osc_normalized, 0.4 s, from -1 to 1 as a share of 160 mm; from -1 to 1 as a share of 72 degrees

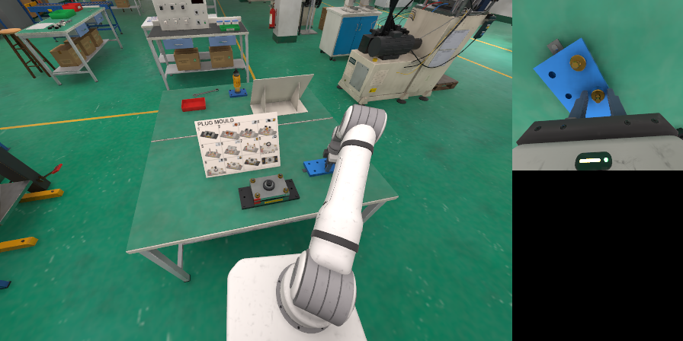R 641 -302 837, 0 0 -100, -96 28 0, 36. Base. Camera 1 144 1601, 64 -5 -76, -8 -100 0

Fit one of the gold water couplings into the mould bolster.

[0.000, 0.000, 0.000, 0.000, 0.000, 0.000, 0.99, 0.000, 0.000, 0.000]
